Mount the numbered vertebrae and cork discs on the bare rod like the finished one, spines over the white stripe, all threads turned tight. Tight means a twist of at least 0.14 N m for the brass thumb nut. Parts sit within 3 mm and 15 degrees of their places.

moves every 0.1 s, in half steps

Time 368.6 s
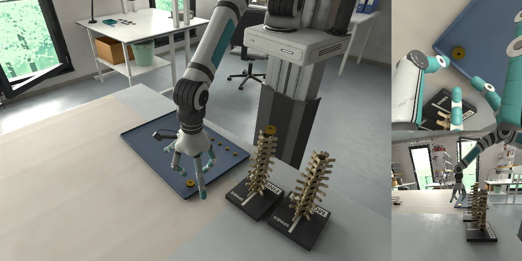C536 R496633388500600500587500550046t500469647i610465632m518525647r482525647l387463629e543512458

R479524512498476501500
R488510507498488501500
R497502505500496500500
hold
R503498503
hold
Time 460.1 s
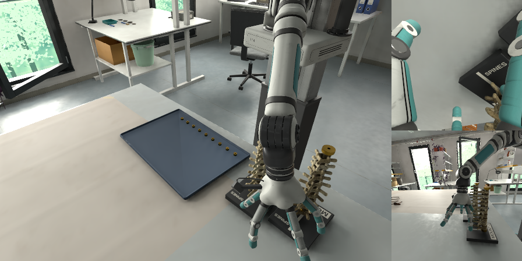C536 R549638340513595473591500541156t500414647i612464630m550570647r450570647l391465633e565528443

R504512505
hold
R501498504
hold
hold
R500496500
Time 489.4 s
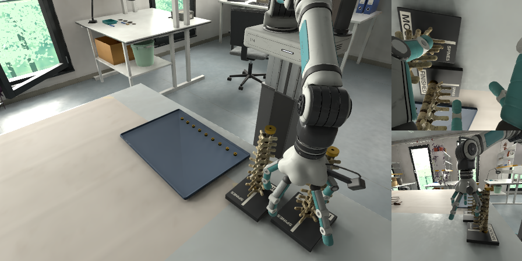C536 R555621347500600500400500510114t500435647i613463629m538553647r462553647l387464629e573522442

R500524506
R501524504
R498518504
R498508504
R495502507
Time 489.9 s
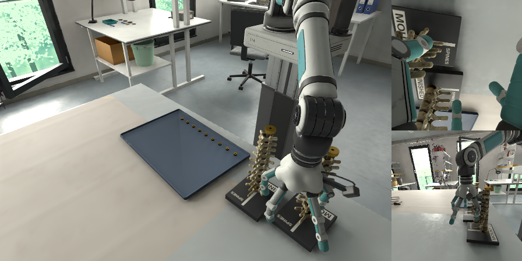C536 R554626348500600500400500510114t500435647i613463629m538553647r462553647l387464629e573525441

R495500507
R494498505
R495498507
hold
hold
hold
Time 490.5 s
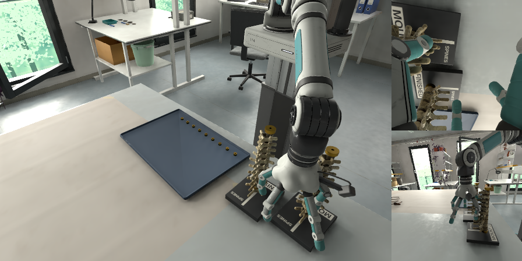C536 R553626348500600500400500510114t500435647i613463629m538553647r462553647l387464629e572525442

R500496503
R498496504
hold
R500496506
R500498506
R497498505
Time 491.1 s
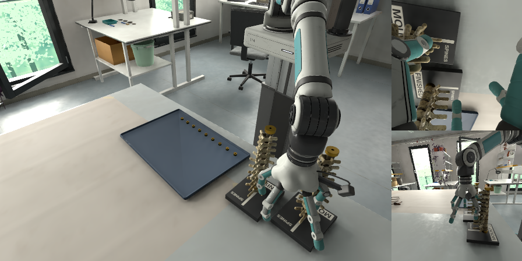C536 R553626348500600500400500510115t500435647i613463629m538553647r462553647l387464629e572524442

hold
hold
R500496506
hold
R498498504
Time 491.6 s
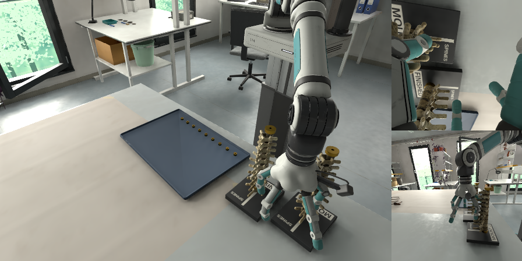C536 R552626349500600500400500510115t500434647i613463629m538553647r462553647l387464629e572524442

hold
Rt500502500
hold
hold
R500496506t500503500
hold
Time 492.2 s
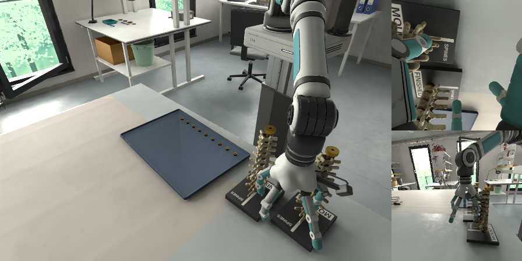C536 R552626349500600500400500510115t500433647i613463629m538553647r462553647l387464629e571524442

hold
R498498504
R497498505t500503500
Rt500504500
hold
R498496507
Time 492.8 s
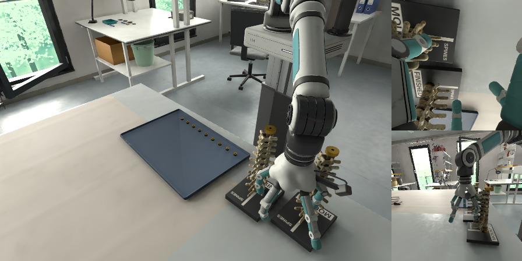C536 R552626349500600500400500510116t500433646i613463629m538553647r462553647l387464629e571524442

Rt500505500
hold
hold
Rt500506500
hold
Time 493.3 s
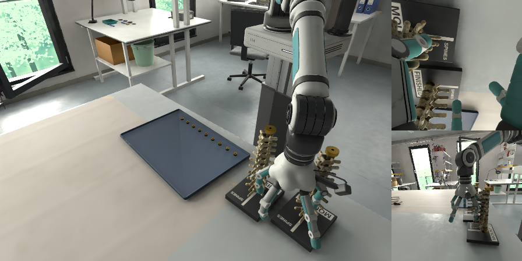C536 R551626349500600500401500510115t500433646i613463629m538553647r462553647l387464629e571524442

R497498505
hold
hold
hold
Rt500507501
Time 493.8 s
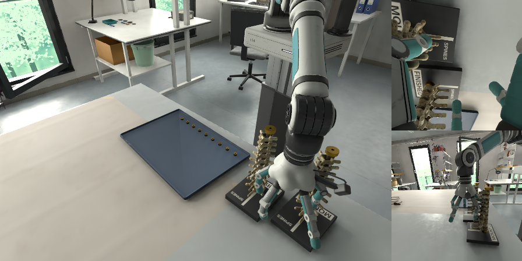C536 R551626349500600500401500510115t500434646i613463629m538553647r462553647l387464629e571524442

hold
R501498504
R503498503
R506498500t500506500
R509498498
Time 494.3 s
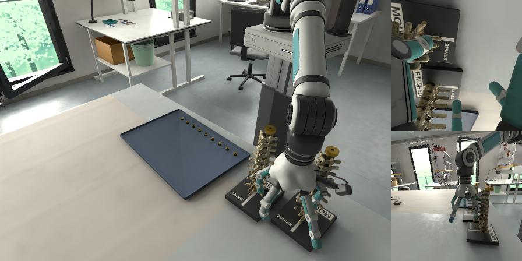C536 R552626349500600500401500510114t500436647i613463629m538553647r462553647l387464629e571524442

R512498495
R513498497t500502500
Rt500498500
Rt500495500
R501496504
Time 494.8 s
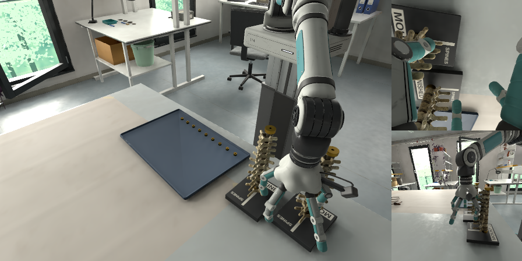C536 R554626348500600500400500510112t500438647i613463629m538553647r462553647l387464629e572525441

hold
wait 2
R503486503
R505474503
R507466502
R504464502
